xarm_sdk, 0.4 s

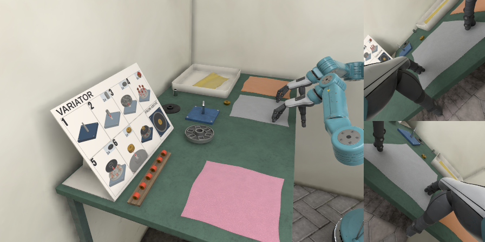R 591 -105 12, 6 1 -100, 99 14 6, 96, tips 15 -12 123, 21 106 124, 4 106 125. L 564 91 13, 5 1 -100, -99 -14 -5, 96, tips 15 13 123, 21 -102 126, 4 -106 126. Base. Camera 489 1132 565, 43 -75 -50, -87 -50 0
right.set_servo_cartesian([590.9, -105.0, 12.2, 176.8, 0.0, 98.1])
right.set_gripper_position(850)
right.move_thumb(15.1, -11.8, 123.1)
right.move_index(21.2, 105.6, 124.1)
right.move_middle(3.9, 106.1, 125.4)
left.set_servo_cartesian([563.6, 90.6, 12.6, -177.0, 0.0, -81.8])
left.set_gripper_position(850)
left.move_thumb(14.9, 12.6, 122.9)
left.move_index(21.2, -101.6, 125.5)
left.move_middle(4.0, -106.2, 125.6)
base.move(0.0, 0.0, 0.0)

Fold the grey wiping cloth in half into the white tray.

right.set_servo_cartesian([590.9, -105.0, 10.2, 176.8, 0.0, 98.1])
right.move_thumb(15.2, -12.0, 123.5)
right.move_index(21.1, 105.9, 124.7)
right.move_middle(3.9, 106.3, 125.4)
left.set_servo_cartesian([564.1, 91.0, 10.2, -177.1, 0.0, -81.8])
left.move_thumb(15.0, 12.7, 123.1)
left.move_index(21.4, -105.8, 123.9)
left.move_middle(4.0, -107.0, 125.1)
